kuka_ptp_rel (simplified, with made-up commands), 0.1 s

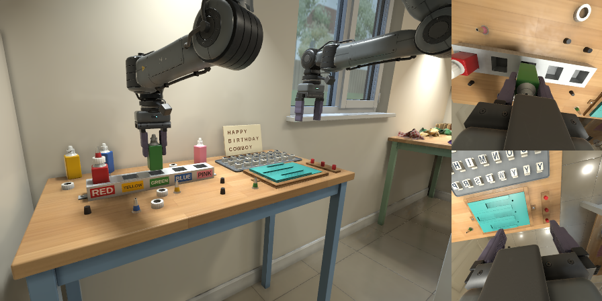R joints -38 -1 1 131 -2 -94 0, 219 -250 205, 0 0 -100, 0 -100 0, 94. L joints -12 0 18 98 -47 -85 28, 333 306 108, 0 0 -100, -2 -100 0, 43. Torso joints 717. Base. Camera -356 476 269, 83 -51 -22, -52 -85 2

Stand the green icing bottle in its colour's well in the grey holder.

R: PTP_REL {A1 -0.06, A2 -0.02, A3 0.04, A4 0.03, A5 0.00, A6 0.01, A7 -0.04}
L: PTP_REL {A1 -0.07, A2 0.27, A3 -0.35, A4 -0.25, A5 0.21, A6 0.32, A7 0.17}
L: GRIP(35.2)
